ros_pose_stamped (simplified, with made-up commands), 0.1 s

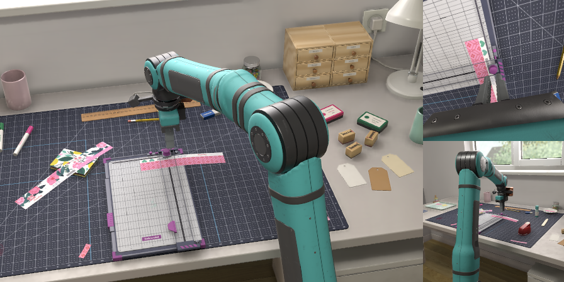R 649 407 64, 0 0 -100, 96 28 0, 12. Camera -746 139 1189, 78 9 -62, 10 -99 -1
pose: {position: {x: 0.6486, y: 0.4075, z: 0.0644}, orientation: {x: 0.600, y: 0.800, z: -0.001, w: 0.001}}
gripper: {position: 0.0124}

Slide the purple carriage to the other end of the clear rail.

pose: {position: {x: 0.6475, y: 0.4133, z: 0.0569}, orientation: {x: 0.600, y: 0.800, z: -0.001, w: 0.001}}
gripper: {position: 0.0344}
